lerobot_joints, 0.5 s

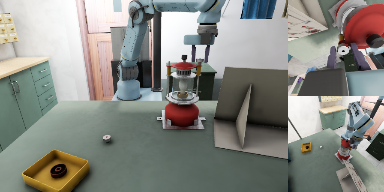R joints -24 30 28 67 -46 103 36, 485 358 259, 1 1 -100, -32 -95 -1, 34. Torso joints 392. Base. Camera 1184 180 405, -92 -7 -39, -6 100 -3
{"j1.pos": -24.3, "j2.pos": 30.4, "j3.pos": 28.1, "j4.pos": 66.6, "j5.pos": -46.2, "j6.pos": 103.2, "j7.pos": 36.2, "grip.pos": 48, "t1.pos": 391.8, "forward.pos": 0.0, "left.pos": 0.0, "turn_left.pos": 0.0}

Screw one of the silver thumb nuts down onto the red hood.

{"j1.pos": -17.0, "j2.pos": 30.2, "j3.pos": 41.1, "j4.pos": 70.9, "j5.pos": -51.7, "j6.pos": 102.8, "j7.pos": -19.0, "grip.pos": 48, "t1.pos": 391.1, "forward.pos": 0.0, "left.pos": 0.1, "turn_left.pos": 0.0}
